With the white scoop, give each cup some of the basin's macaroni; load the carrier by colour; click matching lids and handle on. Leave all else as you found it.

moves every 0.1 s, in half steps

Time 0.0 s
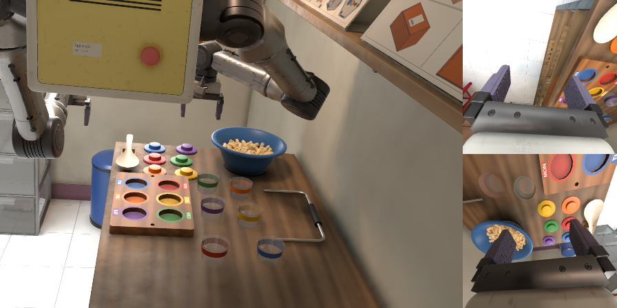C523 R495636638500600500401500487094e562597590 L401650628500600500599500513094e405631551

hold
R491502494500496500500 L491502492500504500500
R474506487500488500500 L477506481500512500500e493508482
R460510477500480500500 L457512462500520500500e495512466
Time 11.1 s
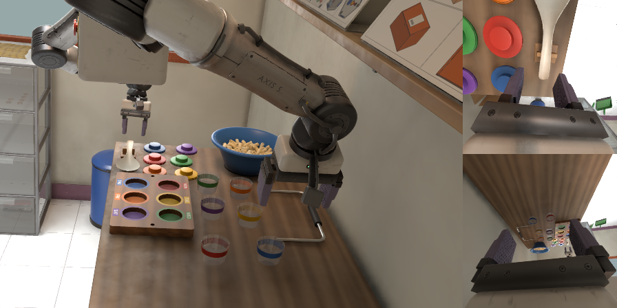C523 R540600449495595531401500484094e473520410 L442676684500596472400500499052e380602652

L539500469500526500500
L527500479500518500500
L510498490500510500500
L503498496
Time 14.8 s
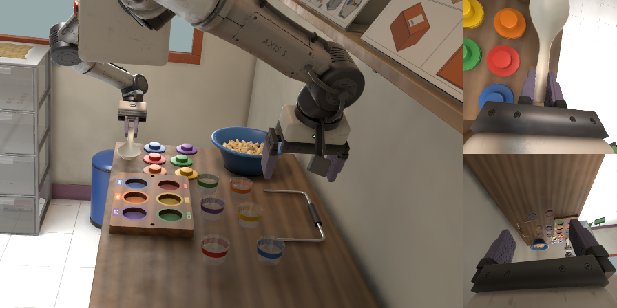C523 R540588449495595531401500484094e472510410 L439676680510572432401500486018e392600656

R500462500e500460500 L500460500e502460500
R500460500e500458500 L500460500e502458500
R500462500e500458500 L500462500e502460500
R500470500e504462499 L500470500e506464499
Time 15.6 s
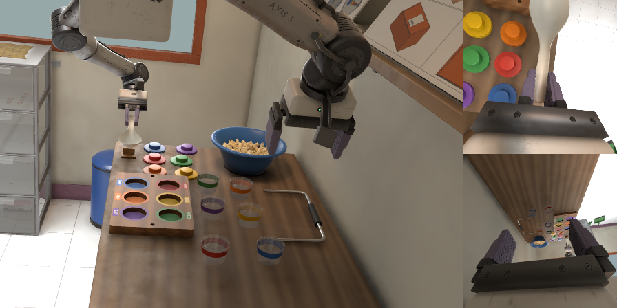C523 R540578449495595531401500484094e473498410 L439665680510572432401500486018e393588656

hold
L515488499504488503500
L533474497507476506500
L553460492511462508500
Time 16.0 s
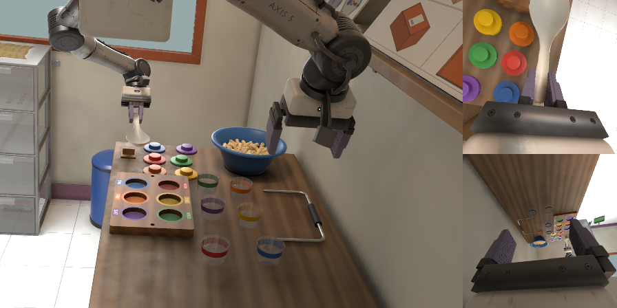C523 R540578449495595531401500484094e473498410 L444661679516575436403498474018e391588654

L567450491514450511500
L575442493516442511500
L577438493516438511500e491516447
L577440493516438511500e500522449
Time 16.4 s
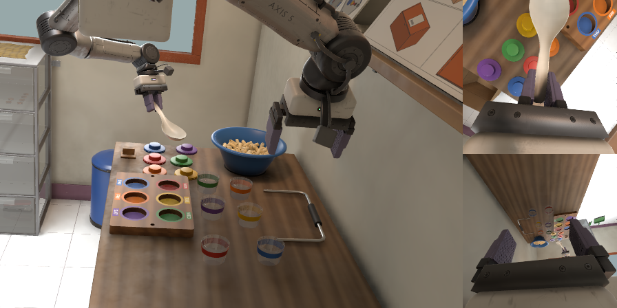C523 R540578449495595531401500484094e473498410 L460649678532584457424496435018e387590645

L577444491516440513500e513526458
L575450493515440517500e525530468
L573454495512440521500e541536478
L571460492507440524500e556542487
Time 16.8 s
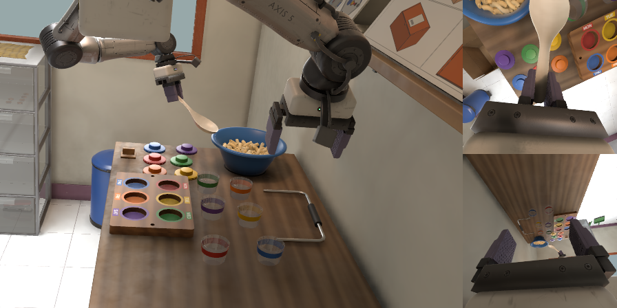C523 R540578449495595531401500484094e473498410 L476638676533592481460496409018e393596637

L569466492505442526500e570544496
L567470491503442527500e583544503
L565472491502442529500e594542507
L568474489500442531500e603536513
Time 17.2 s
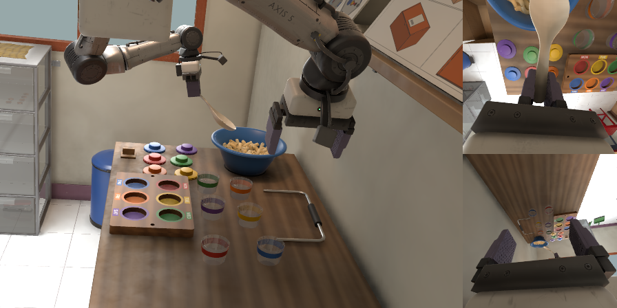C523 R540578449495595531401500484094e473498410 L490632674518598495503495400018e410606637

L566474487498444530500e594520538
L562476488496446528500e582506556
L557480491493450525500e571492572
L560484486487450526500e557466608
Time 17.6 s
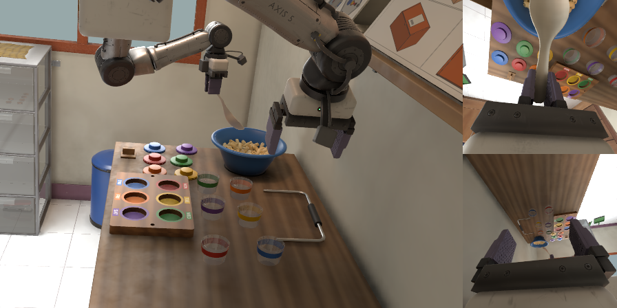C523 R540578449495595531401500484094e473498410 L504627671499600495542496410018e429608648

L562484484483446525500e556446624
L560484486478444526500e563448603
L561486482473446523500e570462566
L564488478469446522500e572476537
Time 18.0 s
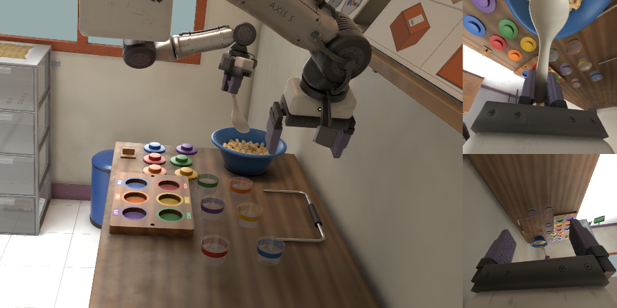C523 R540578449495595531401500484094e473498410 L517624668486596475575494435018e442598669

L565488481469444520500e570484518
L565486483473448521500e563484513
L561488482476452519500e554480517
L550490486480460516500e539478520
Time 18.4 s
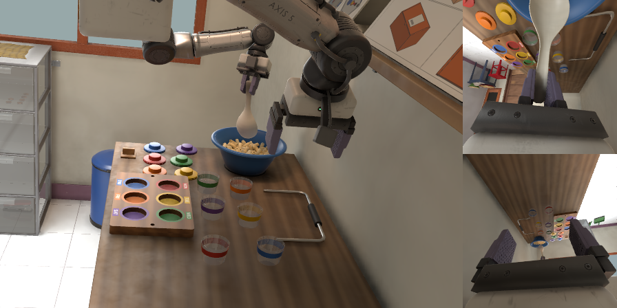C523 R540578449495595531401500484094e473498410 L529621664485587454593497464018e456594673

L535492491485470511500e523482517
L517496495491484506500e510490510
Le503496505
L500500500
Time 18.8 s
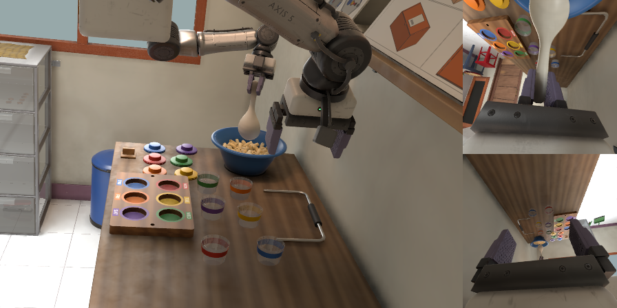C523 R540578449495595531401500484094e473498410 L534620663487583445598501478018e460591676

hold
hold
L500514500e497496504
L500534500498500500500e496492509
L500554502e497488516
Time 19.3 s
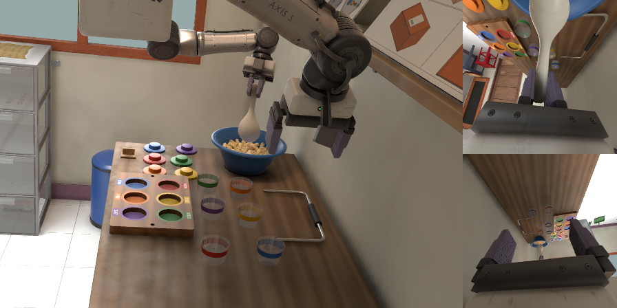C523 R540578449495595531401500484094e473498410 L534624663487582445597500478018e459591677

L502566502498500500500e500492510
L499564496504498499500e498502500
L497556485515498497500
L495552476524500495500
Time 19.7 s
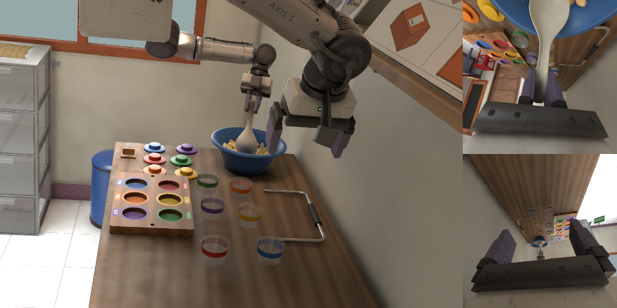C523 R540578449495595531401500484094e473498410 L534637662488585448598501478018e459591677

L494552472530502494500
L494550472535500491500
L493548474539500490500
L494548478541500490500e483522474
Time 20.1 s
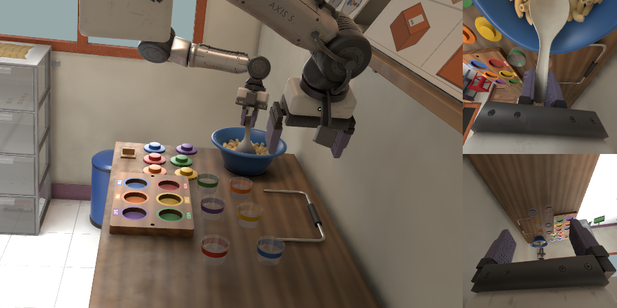C523 R540578449495595531401500484094e473498410 L533648657493596472598500478018e455594674

L496548481541500490500e488524471
L498540491537500491500e492516478
L501532506530500494500e499510487
L502524519524500495500
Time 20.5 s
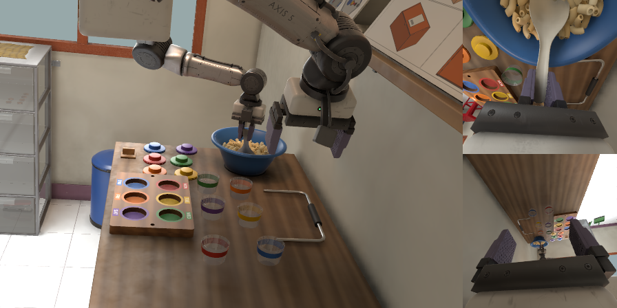C523 R540578449495595531401500484094e473498410 L532656654500600498598500478018e453598669

L503518523521500496500
L503516525519500496500
L505516524519500496500
L505510517524500495500
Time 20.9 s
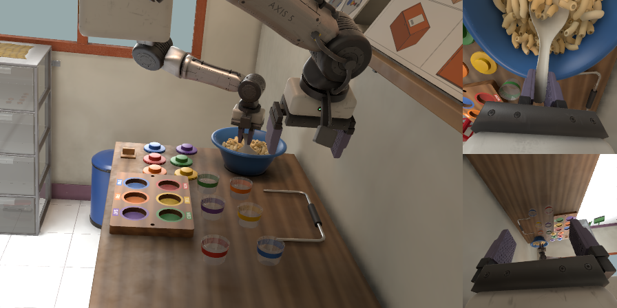C523 R540578449495595531401500484094e473498410 L533660659503599513597500478018e453598669

L503502507528498494500
L499492496528498494500
L496482489524500495500
L495456483504502499500
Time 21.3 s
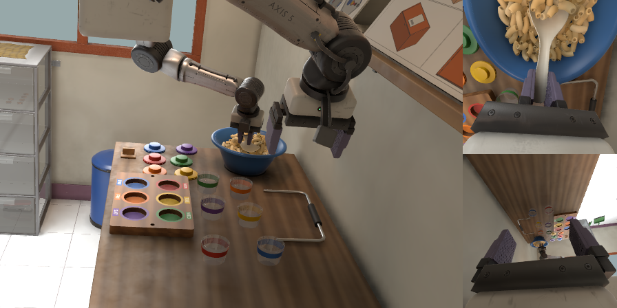C523 R540578449495595531401500484094e473498410 L533659659507595531598500478018e453599667

L492426478481502504500
L479424483467512499500
L459444492464526488500e433458558
L443464500463536482500
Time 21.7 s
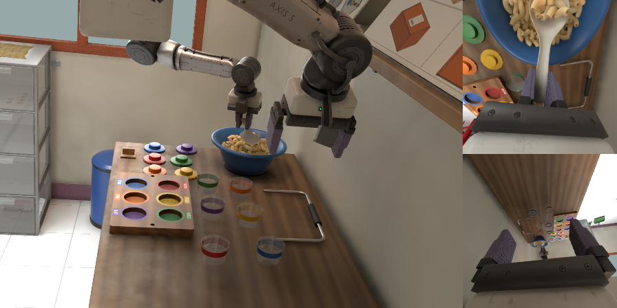C523 R540578449495595531401500484094e473498410 L528645655512599512595492469018e445594675

L443474509466538479500
L451482512466538477500
L452486515466536477500
L461490519471530482500
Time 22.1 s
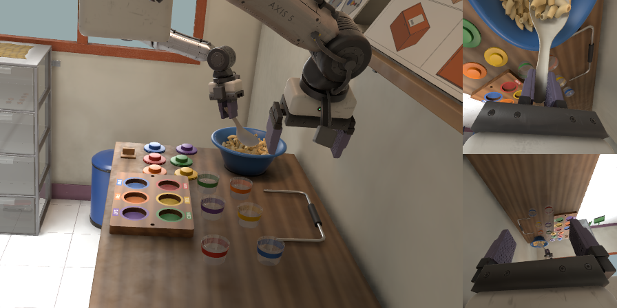C523 R540578449495595531401500484094e473498410 L517641657527594481580467449018e427580687

L474496515480520486500
L488500508489512492500
hold
L498498491509500498500
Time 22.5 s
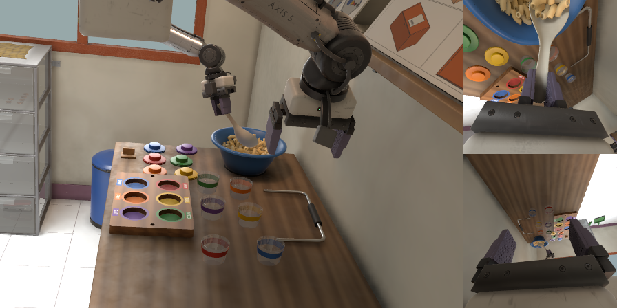C523 R540578449495595531401500484094e473498410 L513640660531590469572457445018e423573691

L495494476521500496500
L490494459536500493500
L488494449549500490500
L489496447556500487500
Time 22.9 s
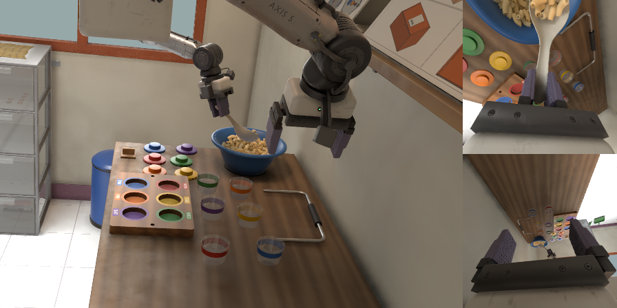C523 R540578449495595531401500484094e473498410 L511639652535593493570469435018e421579686

L491498455556500485500
L496498469548500487500
L498500479534500493500
L500500492519500496500
